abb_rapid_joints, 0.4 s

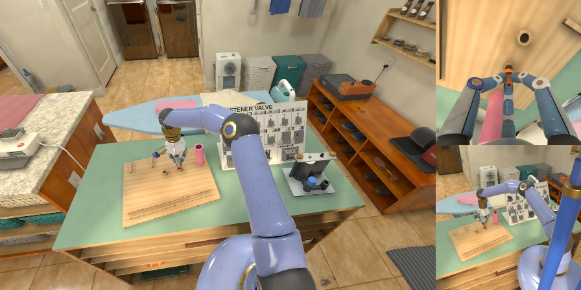R joints -2 60 43 69 -40 66 41, 589 246 70, 0 0 -100, 100 9 0, 7, tips 0 -11 146, 11 7 146, -9 5 146. Torso joints 575. Base. Camera 20 141 750, 69 -9 -72, -13 -99 0
MoveAbsJ [-2.3,60.0,43.2,69.2,-40.3,65.5,41.5], vmax, fine, tool0;
g_MoveTo 6.9;
Set_thumb [0.0,-11.2,146.4];
Set_index [10.8,6.8,146.4];
Set_middle [-9.1,5.2,145.8];
Set_torso [574.6];
Set_base [0.0,0.0,0.0];

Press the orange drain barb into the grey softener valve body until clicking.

MoveAbsJ [4.2,51.2,45.4,75.8,-36.5,67.9,38.4], vmax, fine, tool0;
g_MoveTo 0.0;
Set_thumb [0.0,-2.9,142.6];
Set_index [0.3,-0.1,140.1];
Set_middle [0.4,0.4,140.2];
